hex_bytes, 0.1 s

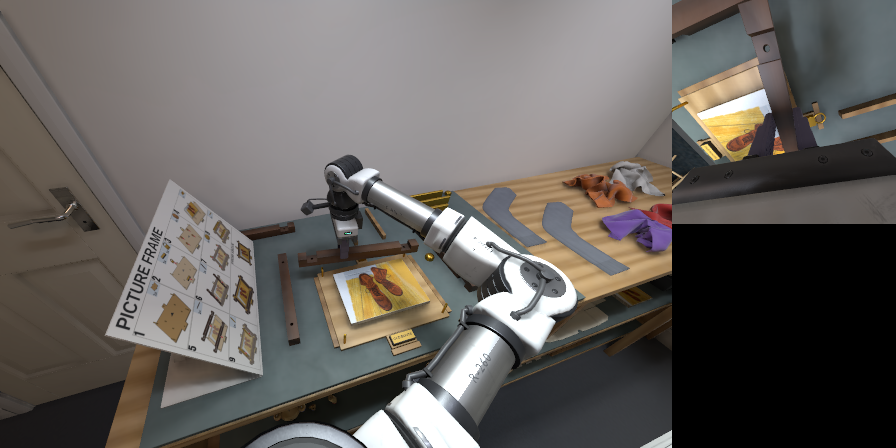R 18 476 470, 0 100 0, -17 0 99, 25. Base. Camera 1432, 0 64 77, 100 0 0

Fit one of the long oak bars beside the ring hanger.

7C87E28307EC80F7E2FFF800800800
